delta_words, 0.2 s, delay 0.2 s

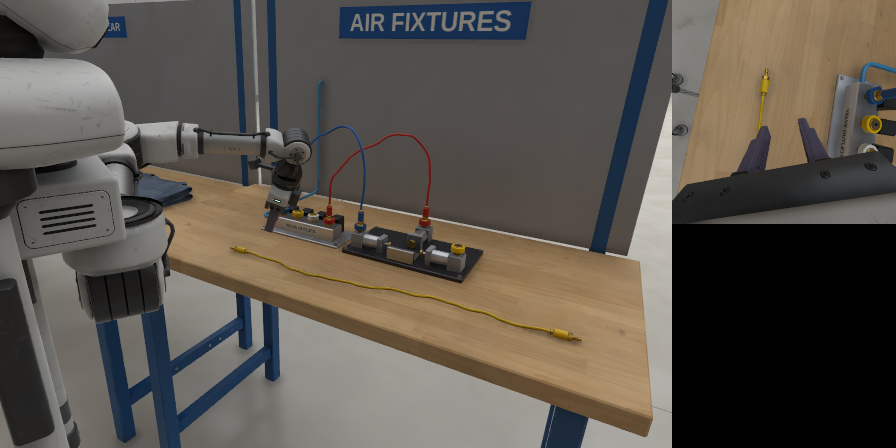R -151 399 1076, -30 91 29, 13 -26 96, 40. Camera 490, 1 35 94, 100 -2 0

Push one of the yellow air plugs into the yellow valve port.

R left 42 down 2 away 2 tipnear 3 cw 10 tipleft 14
